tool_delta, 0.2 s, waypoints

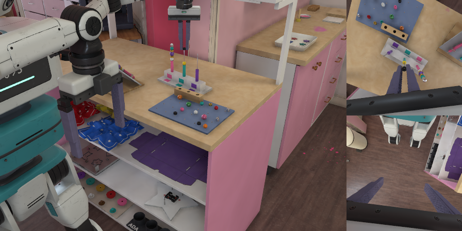R -174 430 613, 0 100 0, 55 0 84, 128. L 42 481 1344, 0 100 0, -100 0 9, 14. Base. Camera 665, -1 52 85, 100 1 0

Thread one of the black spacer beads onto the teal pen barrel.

R500500500 L500500524500500500497
